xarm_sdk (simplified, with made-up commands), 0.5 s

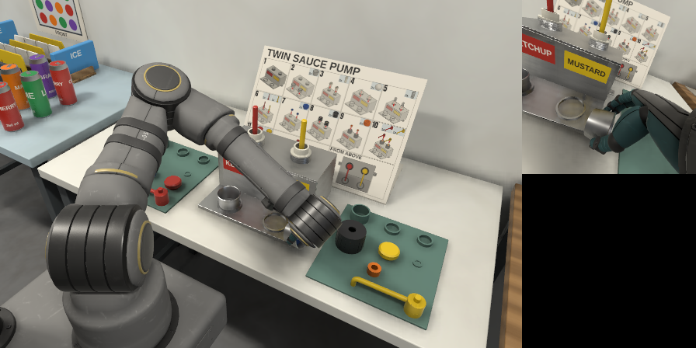R 403 -124 42, 9 41 -91, 98 -20 0, 45, tips 13 9 105, 20 66 105, 6 67 105. Base. Camera -136 -322 616, 70 38 -60, 49 -87 2
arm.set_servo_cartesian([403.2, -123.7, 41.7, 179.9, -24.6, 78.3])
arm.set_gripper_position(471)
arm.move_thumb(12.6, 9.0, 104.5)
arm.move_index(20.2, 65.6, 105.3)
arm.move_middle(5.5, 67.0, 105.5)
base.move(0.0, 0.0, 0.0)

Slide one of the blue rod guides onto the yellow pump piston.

arm.set_servo_cartesian([401.4, -132.4, 34.4, 179.9, -44.1, 74.9])
arm.set_gripper_position(313)
arm.move_thumb(14.6, 24.0, 102.5)
arm.move_index(19.6, 58.4, 104.2)
arm.move_middle(5.3, 60.5, 103.8)
base.move(0.0, -0.1, 0.0)
